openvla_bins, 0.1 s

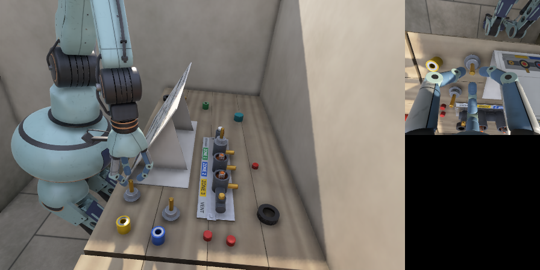R -191 109 627, -8 84 53, 46 -44 77, 30, tips 0 -23 147, 20 11 147, -19 11 147. Base. Camera 521, 8 -84 -53

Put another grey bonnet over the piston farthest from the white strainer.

127 135 133 128 128 128 54 128 128 128 128 128 128 128 128 128 128 128 128
